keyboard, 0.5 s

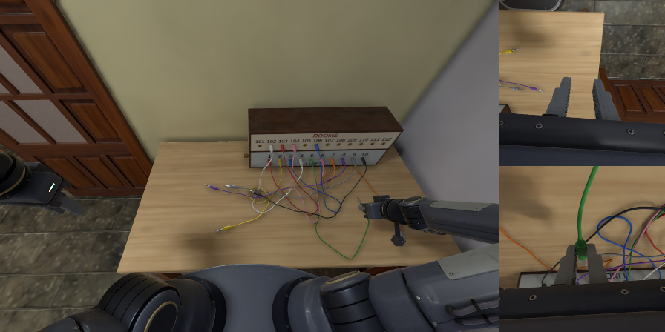R 424 675 333, -6 86 50, -99 0 -11, 12. L -384 390 190, 0 99 11, -100 -1 4, 28. Base. Head 0 52. Camera 773, 0 79 61, 100 0 0

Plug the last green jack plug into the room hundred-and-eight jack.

R> a28 r54 w111 e3 x12 L> w1
